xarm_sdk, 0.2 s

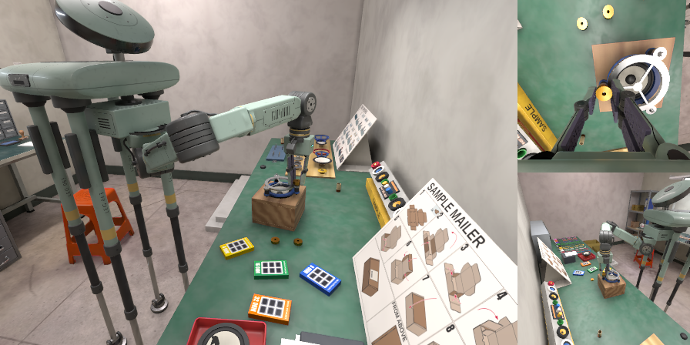R 647 219 159, 0 0 -100, -100 -5 0, 24. Base. Camera 946 -543 533, -47 79 -40, 87 50 -2
arm.set_servo_cartesian([646.8, 219.2, 159.5, 179.8, -0.1, -87.2])
arm.set_gripper_position(170)
base.move(0.0, 0.0, 0.0)

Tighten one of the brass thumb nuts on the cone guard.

arm.set_servo_cartesian([647.1, 219.9, 159.5, 179.8, -0.1, -85.1])
arm.set_gripper_position(134)
